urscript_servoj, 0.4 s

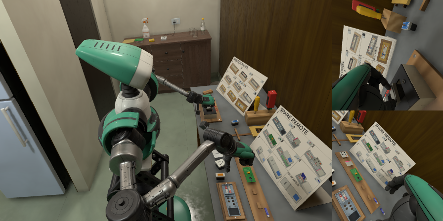R joints 121 87 -106 130 -94 63 -158, 410 -254 316, 1 0 -100, 91 41 1, 66, tips 16 6 125, 23 87 126, 6 87 126, -10 40 66, -21 39 60. L joints -20 78 -9 112 3 -53 51, 424 501 76, 9 58 -81, -99 -1 -12, 13, tips 14 -26 124, 15 -63 125, 7 -45 63, -10 -42 57, -22 -41 52. Torso joints 324. Base. Camera 213 -852 993, -6 83 -56, 99 0 -10
servoj([2.1053, 1.5190, -1.8458, 2.2734, -1.6466, 1.1014, -2.7659]) # right
rq_move(79) # right
set_thumb([0.016, 0.006, 0.125]) # right
set_index([0.023, 0.087, 0.126]) # right
set_middle([0.006, 0.087, 0.126]) # right
set_ring([-0.010, 0.040, 0.066]) # right
set_little([-0.021, 0.039, 0.060]) # right
servoj([-0.3437, 1.3624, -0.1594, 1.9549, 0.0458, -0.9233, 0.8933]) # left
rq_move(221) # left
set_thumb([0.014, -0.026, 0.124]) # left
set_index([0.015, -0.063, 0.125]) # left
set_middle([0.007, -0.045, 0.063]) # left
set_ring([-0.010, -0.042, 0.057]) # left
set_little([-0.022, -0.041, 0.052]) # left
set_torso([0.324])
set_base([0.000, 0.000, 0.0000])

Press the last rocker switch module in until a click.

servoj([2.1031, 1.5107, -1.8478, 2.2702, -1.6500, 1.0992, -2.7606]) # right
servoj([-0.3771, 1.2857, -0.0855, 1.9481, 0.0588, -0.9238, 0.7967]) # left
rq_move(255) # left
set_thumb([0.015, -0.030, 0.123]) # left
set_index([0.016, -0.061, 0.124]) # left
set_middle([0.007, -0.044, 0.066]) # left
set_ring([-0.010, -0.042, 0.059]) # left
set_little([-0.022, -0.041, 0.053]) # left
set_torso([0.325])
set_base([0.000, 0.000, 0.0001])
